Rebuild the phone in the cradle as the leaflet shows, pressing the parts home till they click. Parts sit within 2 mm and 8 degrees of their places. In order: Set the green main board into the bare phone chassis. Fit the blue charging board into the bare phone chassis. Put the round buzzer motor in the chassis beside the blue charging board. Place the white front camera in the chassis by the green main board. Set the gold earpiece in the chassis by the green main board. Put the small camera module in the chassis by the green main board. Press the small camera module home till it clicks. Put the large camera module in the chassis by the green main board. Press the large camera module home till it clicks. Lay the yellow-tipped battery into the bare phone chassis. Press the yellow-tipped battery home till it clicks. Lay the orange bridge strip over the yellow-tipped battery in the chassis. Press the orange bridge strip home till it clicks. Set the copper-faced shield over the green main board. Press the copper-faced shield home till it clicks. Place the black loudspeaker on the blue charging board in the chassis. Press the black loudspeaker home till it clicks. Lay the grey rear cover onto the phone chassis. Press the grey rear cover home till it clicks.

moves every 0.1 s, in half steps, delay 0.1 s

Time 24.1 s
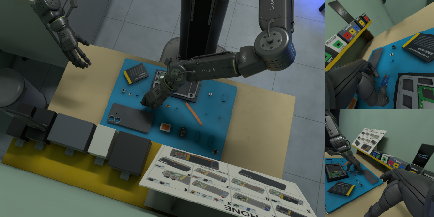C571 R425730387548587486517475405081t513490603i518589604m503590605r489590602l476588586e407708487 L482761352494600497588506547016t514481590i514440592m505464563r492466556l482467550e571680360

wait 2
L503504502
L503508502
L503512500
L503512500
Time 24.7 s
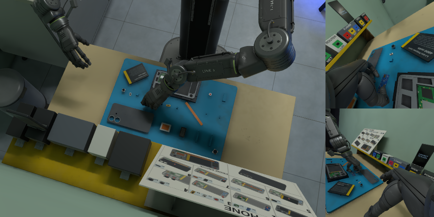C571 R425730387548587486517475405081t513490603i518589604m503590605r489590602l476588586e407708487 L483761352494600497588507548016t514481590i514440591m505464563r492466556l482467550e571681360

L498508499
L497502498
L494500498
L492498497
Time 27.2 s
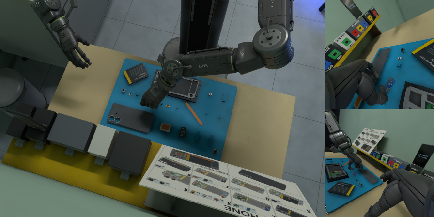C571 R425730387548587486518475405081t513490603i518589604m503590605r489590602l476588586e407708487 L481755351497600498576504565009t514476589i515445590m505464561r492466554l482467549e569677361

L504530498504460495500
L503530500
L503522500
L503514502498498499500
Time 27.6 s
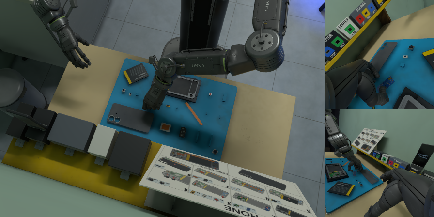C571 R425730387548587486517475405081t513490603i518589604m503590605r489590602l476588586e407708487 L482760350499600501560500580013t514479590i515442591m505464562r492466556l482467550e565683361

L503506502
hold
L502500501
hold
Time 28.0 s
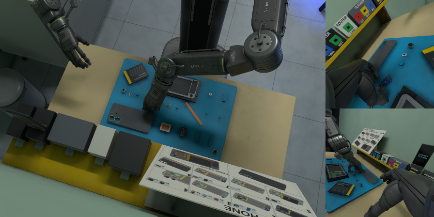C571 R425730387548587486517475405081t513490603i518589604m503590605r489590602l476588586e407708487 L482761351500600500560500580014t514479590i515442591m505464562r492466556l482467550e564684361

hold
L503508502
L503516502
L503516502
hold
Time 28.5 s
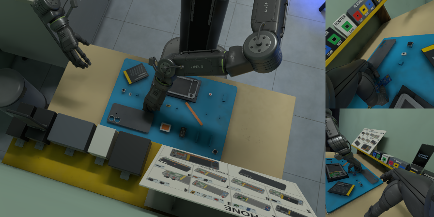C571 R425730387548587486517475405081t513490603i518589604m503590605r489590602l476588586e407708487 L482763351500600500560500580014t514479590i515442591m505464562r492466556l482467550e564685361

hold
L502500501
hold
Li499500501
Lt500495500i500504501
hold
Li500505500
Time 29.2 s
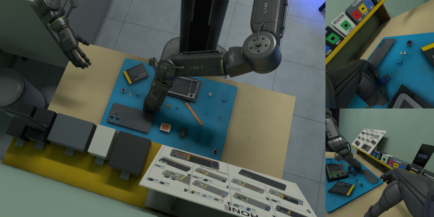C571 R425730387548587486518475405081t513490603i518589604m503590605r489590602l476588586e407708487 L482763351500600500560500580013t514479590i514443591m505464562r492466556l482467550e564686361

Li500505500
Lt500499500i500505500
Li500503500
Lt500501499i500502499m500500499r500500499l500500499
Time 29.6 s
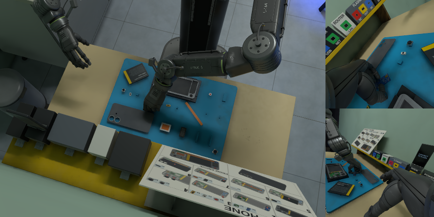C571 R425730387548587486517475405081t513490603i518589604m503590605r489590602l476588586e407708487 L481763350500600500560500580007t514475591i515446592m505464562r492466556l482467550e564686361

Lm500500498r500500498l500500498
L503498502t500499499i500503499
L503490502i500502500m500500498r500500498
L503476502r500499498l501500499
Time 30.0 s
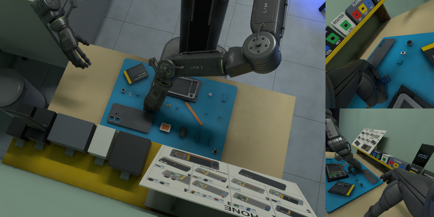C571 R425730387548587486517475405081t513490603i518589604m503590605r489590602l476588586e407708487 L482763351500600500560500580007t514476590i515447591m505464560r492466554l482467548e564686361

L502462501
L512450504499508502500m500500499
L527440510497522500500
L552444521494546501500
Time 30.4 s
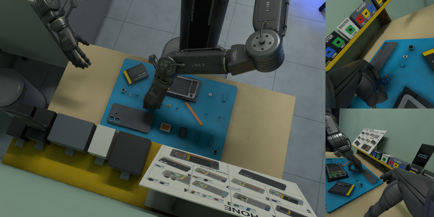C571 R425730387548587486517475405081t513490603i518589604m503590605r489590602l476588586e407708487 L482757351500600500561501579007t514476590i515447592m505464559r492466552l483467548e565683361

L581462532490570500500e604456497
L601484539487590501500e619456503
L611496544486598499500e618448512
L615500547485602497500
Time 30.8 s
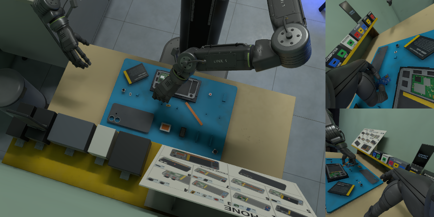C571 R425730387548587486518475405081t513490603i518589604m503590605r489590602l476588586e407708487 L495752355499600494587504549007t514475590i515447592m505464559r492466552l483467548e580676360

L613500548485602494500
L600502543488590493500
L577504534490568493500
L556508521494548495500e487440518
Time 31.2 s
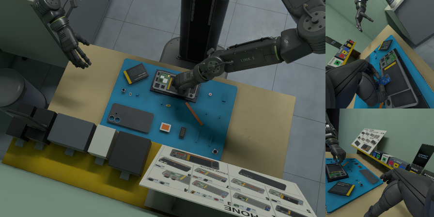C571 R425730387548587486517475405081t513490603i518589604m503590605r489590602l476588586e407708487 L512752363496599486600504496007t514475590i515447592m505464559r492466552l483467548e594664364

L544510515495536494500e495468511
L535514513496530495500e505496504
L525518510497520498500
L516522509498512499500
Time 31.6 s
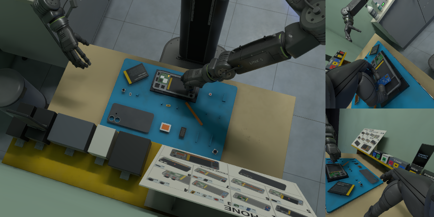C571 R425730387548587486517475405081t513490603i518589604m503590605r489590602l476588586e407708487 L519753365495599484597501475007t514475590i515447592m505464559r492466552l483467548e595657367

L508520506e508526493
Le506520495
hold
hold
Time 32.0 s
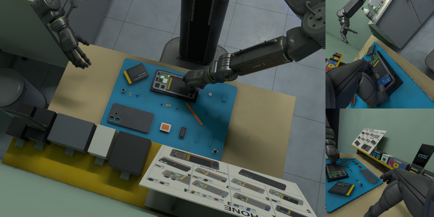C571 R425730387548587486518475405081t513490603i518589604m503590605r489590602l476588586e407708487 L520756365495599484596500472007t514475590i515447592m505464559r492466552l483467548e597661366

hold
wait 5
L503502502499498502500
L503502502496496505500
L503502502495494506500
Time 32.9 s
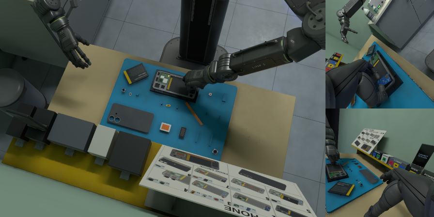C571 R425730387548587486517475405081t513490603i518589604m503590605r489590602l476588586e407708487 L520756365495599484596500472007t514475590i515447592m505464559r492466552l483467548e598662366

L504502501495492506500
L503502502497490508500
L502502501497490508500
L503506500495492506500
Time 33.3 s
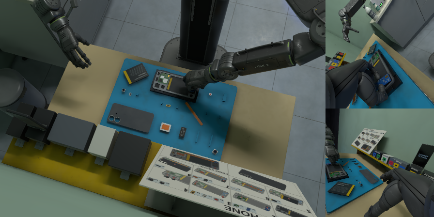C571 R425730387548587486518475405081t513490603i518589604m503590605r489590602l476588586e407708487 L520757366493598482597503476007t514475590i515447592m505464559r492466552l483467548e605671366

L503508500
L503510502498498503500
hold
L502504504
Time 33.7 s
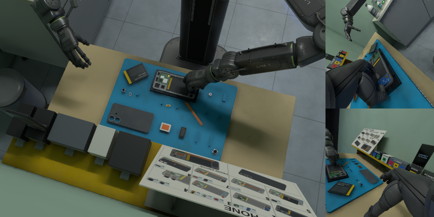C571 R425730387548587486517475405081t513490603i518589604m503590605r489590602l476588586e407708487 L520758365491597479598505479007t514475590i515447592m505464559r492466552l483467548e610677367

hold
hold
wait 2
L503500502501498498500
L502498504500498497500
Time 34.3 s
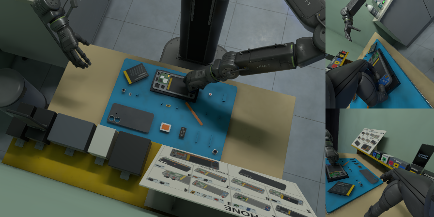C571 R425730387548587486518475405081t513490603i518589604m503590605r489590602l476588586e407708487 L520759366490597479598505479007t514475590i515447592m505464559r492466552l483467548e610678367

L500498503500498497500
L500498503
hold
hold
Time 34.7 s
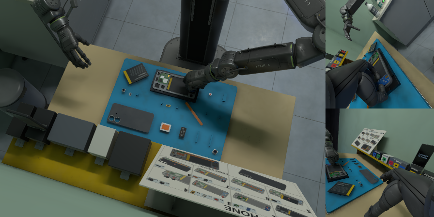C571 R425730387548587486518475405081t513490603i518589604m503590605r489590602l476588586e407708487 L520759366492598479598504481007t514475590i515447592m505464559r492466552l483467548e610678367

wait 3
Lt500499500
Lt499500500i500501500
Lt500501500i500499500
Lt500502500i500498500
Lt500503500i500497500
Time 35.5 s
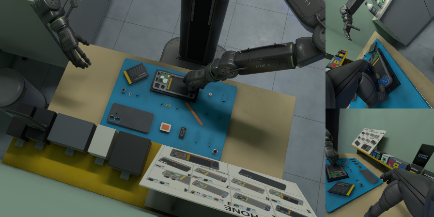C571 R425730387548587486518475405081t513490603i518589604m503590605r489590602l476588586e407708487 L520759366492597479598504481007t514476590i515447592m505464559r492466552l483467548e610678367

Lt500501500i499497500m500500502r500500501l500500501
Lr500500502
Li500499500m500500503
L502494501r500500502l500500502
L503484502
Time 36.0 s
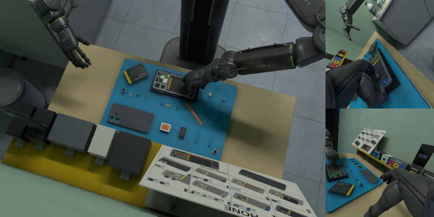C571 R425730387548587486518475405081t513490603i518589604m503590605r489590602l476588586e407708487 L520759366492597479598504480011t514477590i514444592m505464561r492466554l482467549e610678367

L503480502
L503484502
hold
hold
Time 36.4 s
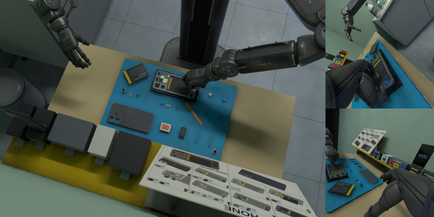C571 R425730387548587486518475405081t513490603i518589604m503590605r489590602l476588586e407708487 L520756366492597479598504480011t514477590i515444592m505464562r492466555l482467550e610676367

hold
L511490495504496498500t501497500i500503499e514496505
L525482489510492497500e523488512
L547482477519484494500t501492497i501508496m500500498r500500499l500500498e539490521
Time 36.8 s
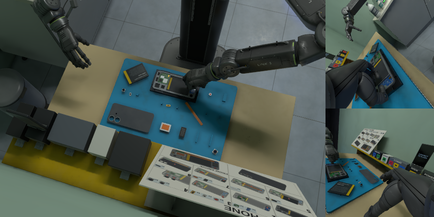C571 R425730387548587486517475405081t513490603i518589604m503590605r489590602l476588586e407708487 L521755365493598480598504481009t514476590i515445592m505464562r492466555l482467550e610676367

L565488468526480494500t500500499i500501500m500500501r500501500l500501500e555504530
L572502466529478491500t500495498i501506498m500500499r500500499l500500499e561522532
L567512470528480493500t500503502i500497502m500499502r500500501l500500501e553534529
L548522478519484494500i500498501e531538518
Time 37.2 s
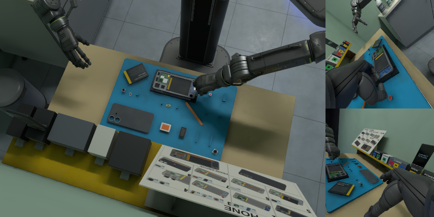C571 R425730387548587486517475405081t513490603i518589604m503590605r489590602l476588586e407708487 L531754361498600493600502493002t515472589i515450590m505464561r492466554l482467549e618676372

L528526488e516534509
L512522497504496498500e502522501
L504516501
hold
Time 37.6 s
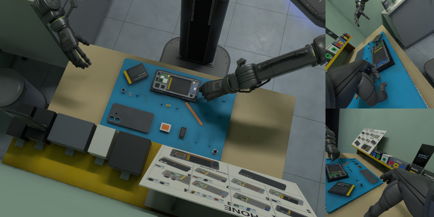C571 R425730387548587486517475405081t513490603i518589604m503590605r489590602l476588586e407708487 L536758359500600500600500498007t515475591i515447591m505463563r492466555l482467550e623681374

hold
hold
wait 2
L502508501
L502516501
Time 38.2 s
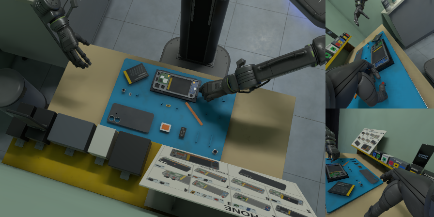C571 R425730387548587486518475405081t513490603i518589604m503590605r489590602l476588586e407708487 L536759359500600500600500498007t515475591i515447591m505463563r492466555l482467550e623682374

L502516501
hold
hold
hold
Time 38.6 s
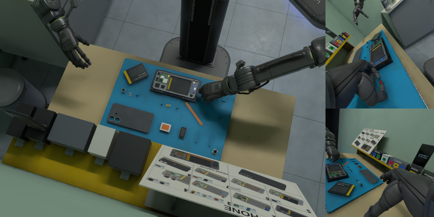C571 R425730387548587486518475405081t513490603i518589604m503590605r489590602l476588586e407708487 L536761359500600500600500498007t515475591i515447591m505463563r492466555l482467550e622683374

Lt500496500i500502500
Lt500494500i500505500
hold
Li500505500
Lt500498500i501505500
